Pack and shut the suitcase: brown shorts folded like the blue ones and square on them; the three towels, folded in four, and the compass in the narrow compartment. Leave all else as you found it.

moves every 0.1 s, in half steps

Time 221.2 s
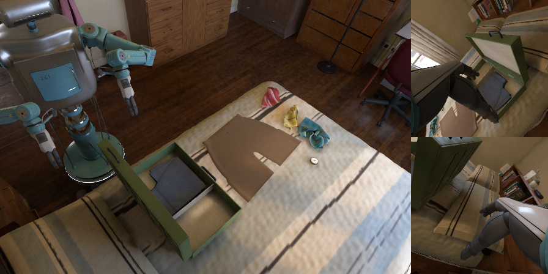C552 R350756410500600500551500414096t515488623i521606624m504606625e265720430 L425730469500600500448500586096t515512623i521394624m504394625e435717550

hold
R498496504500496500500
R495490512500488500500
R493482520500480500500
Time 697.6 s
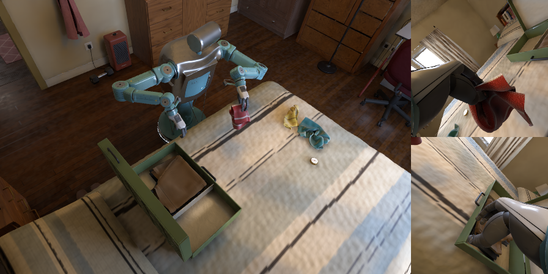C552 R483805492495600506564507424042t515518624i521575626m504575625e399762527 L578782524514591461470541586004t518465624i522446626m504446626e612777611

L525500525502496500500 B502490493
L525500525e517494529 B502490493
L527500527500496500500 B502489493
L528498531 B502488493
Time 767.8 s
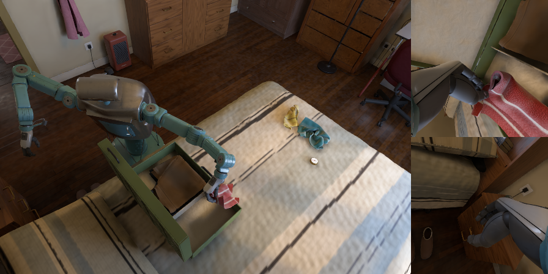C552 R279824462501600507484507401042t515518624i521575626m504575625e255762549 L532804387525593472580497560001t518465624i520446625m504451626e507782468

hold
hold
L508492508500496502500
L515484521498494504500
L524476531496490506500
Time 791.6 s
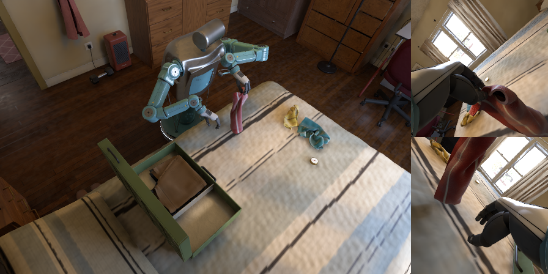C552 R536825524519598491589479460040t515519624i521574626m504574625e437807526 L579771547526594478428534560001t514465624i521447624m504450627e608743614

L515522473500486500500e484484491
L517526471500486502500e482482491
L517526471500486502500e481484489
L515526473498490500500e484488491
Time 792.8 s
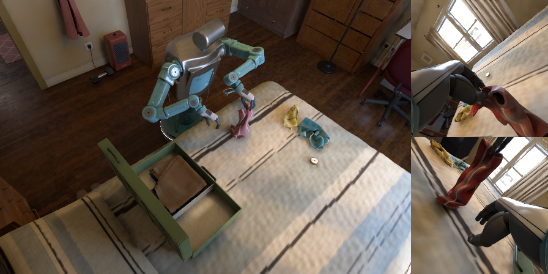C552 R536825524519598491589479460040t515519624i521574626m504574625e437807526 L590788529529594483418534547001t514465624i521448624m504450627e601746606

L515528473498496500500
L515530473
L513530475
L515530477500500498500
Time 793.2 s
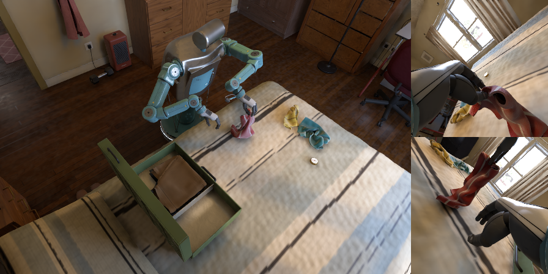C552 R536825524519598491589479460040t515519624i521574626m504574625e437807526 L593794523529594483418534545001t514465624i521448624m504450627e599750603

L515532477
L515530477498500498500
L515530477
L515530477498500498500e494534492
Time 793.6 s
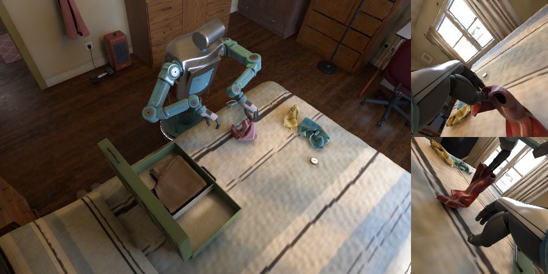C552 R536825524519598491589479460040t515519624i521574626m504574625e437807526 L596801518531594483418535545001t514465624i521448624m504450627e597755601

L515532477e496544492
L515532479498500498500e494548492
L515532477e492546492
R500500500 L515530477e488544491
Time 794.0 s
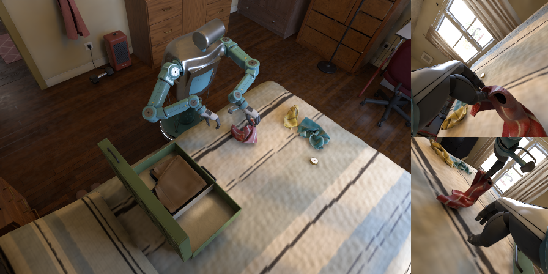C552 R536825524519598491589479460040t515519624i521574626m504574625e437807526 L599807514532593483418536545001t514465624i521448624m504450627e596764599

L515532477498500498500e488542493
L513526483e488532495
L509520486e490524496
hold
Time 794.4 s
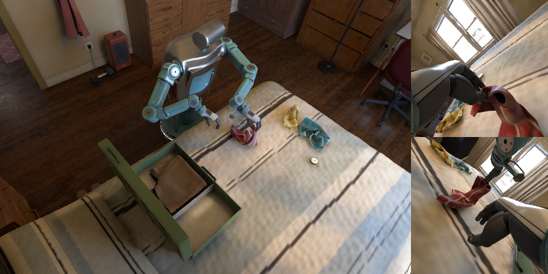C552 R536825524519598491589479460040t515519624i521574626m504574625e437807526 L602813509532593482418537544001t514465624i521448624m504450627e593771598

L500504498
hold
hold
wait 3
L506506498500504498500
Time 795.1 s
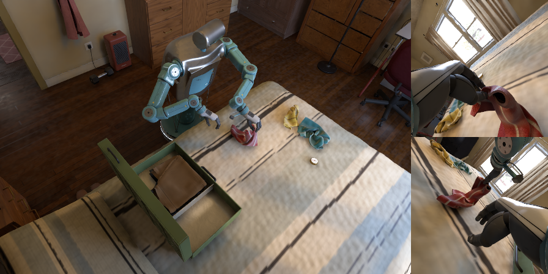C552 R536825524519598491589479460040t515519624i521574626m504574625e437807526 L602814509533593482419537545001t514465624i521448624m504450627e593772597

L510512498498508498500
L516520499496512498500e523520517
L522524499496516496500e527530523
L524526499496518494500e529528523
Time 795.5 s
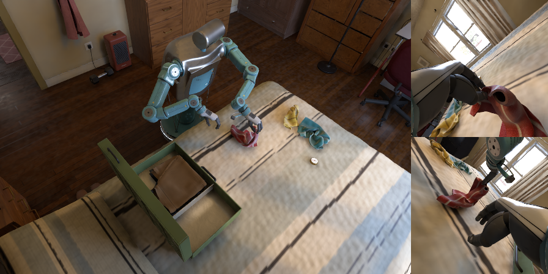C552 R536825524519598491589479460040t515519624i521574626m504574625e437807526 L605817509533592478422539549001t514465624i521448624m504450627e597776601

L524526499496518494500
L524526499496516496500
L524524499494516496500
L522524499494518496500
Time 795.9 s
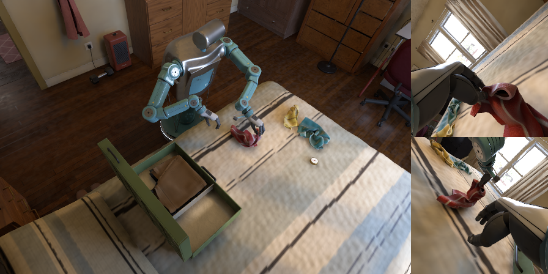C552 R536825524519598491589479460040t515519624i521574626m504574625e437807526 L610822508533590472431544558001t514465624i521447625m504450627e603780605

L524526499496518496500
L524528497496516496500
L522526497496516496500
L518520499496514496500
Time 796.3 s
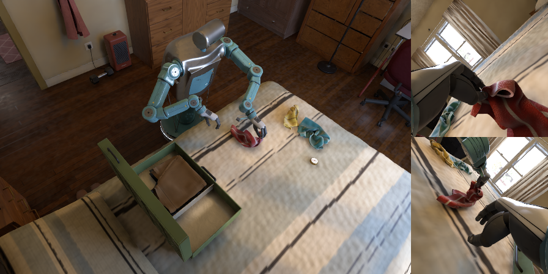C552 R536825524519598491589479460040t515519624i521574626m504574625e437807526 L615828507532588464441548565001t515465624i521447625m504450627e606783610

L514516501496510496500
L508510500498506498500
hold
hold
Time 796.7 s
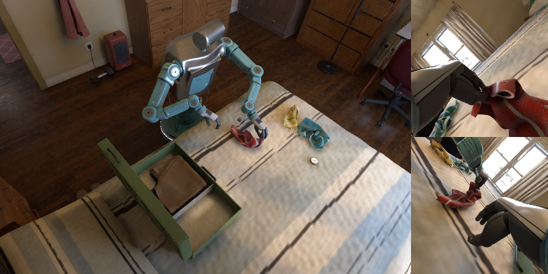C552 R536825524519598491589479460040t515519624i521574626m504574625e437807526 L617830507532587461446550567001t515465624i521447625m504450627e608784611

hold
Lt502485495i500507497m500507496
Lt501498499i500495500m500493499
Lt500514500i500481501m500481499
Lt500520500i500477500m501478499
Lt500521500i500480500m501483499
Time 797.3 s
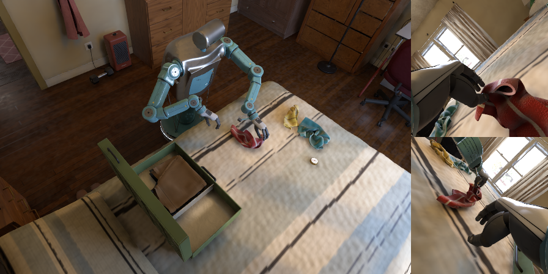C552 R536825524519598491589479460040t515519624i521574626m504574625e437807526 L617830507532587461446550567027t515475624i521431625m504434626e608784611

Lt500510500i500491500m500488499
Lm500494500
hold
Lt500499500
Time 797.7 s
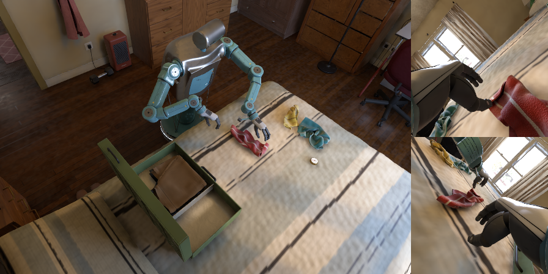C552 R536825524519598491589479460040t515519624i521574626m504574625e437807526 L617830507532587461445550567047t515485624i521422625m504423625e608784611

hold
hold
hold
L500496500
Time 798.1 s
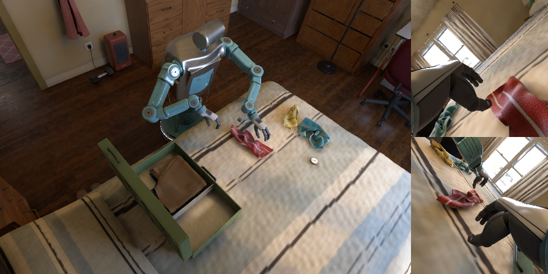C552 R536825524519598491589479460040t515519624i521574626m504574625e437807526 L617830507532587461445550567047t515484624i521422625m504422625e608784611

L500488500
L500482500
L500480500
L500482500
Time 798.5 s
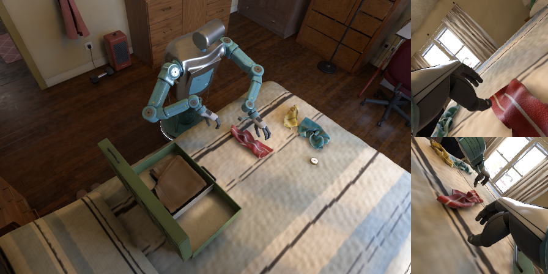C552 R536825524519598491589479460040t515519624i521574626m504574625e437807526 L617827507532587461446550567047t515484624i521422625m504422625e609782612

L500482500e504482500
L500486500
L500492500
hold
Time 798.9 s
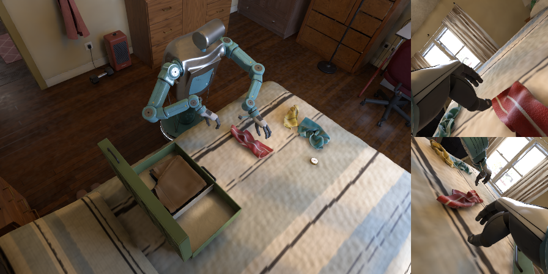C552 R536825524519598491589479460040t515519624i521574626m504574625e437807526 L617824507532587461445550567047t515484624i521422625m504422625e609780612

hold
R504498502500492500500 L504492506502502502500i500501500
R508498502500484502500 L505484516504504502500t500495500i500504500m500502500
R512496503502478504500 L509478524504506504500t500498500i500502500
